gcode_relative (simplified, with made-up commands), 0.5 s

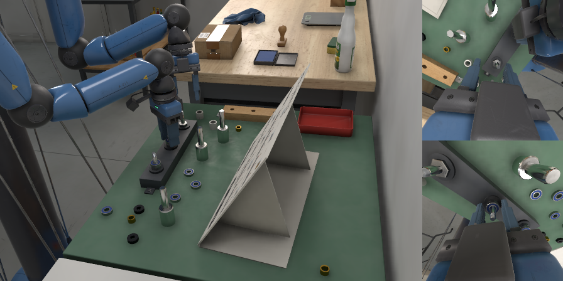R 360 104 59, 0 0 -100, 75 -66 0, 37. L 383 215 133, 11 -28 -96, -93 -36 0, 50. Base. Camera 743 -810 669, -23 81 -54, 97 24 -7

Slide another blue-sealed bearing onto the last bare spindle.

T1 G91 G1 X-0.6 Y-4.3 Z36.9 A0.0 B0.0 C1.5 S39.8
T2 G91 G1 X-0.2 Y-0.5 Z-0.2 A0.0 B0.0 C0.3 S49.8
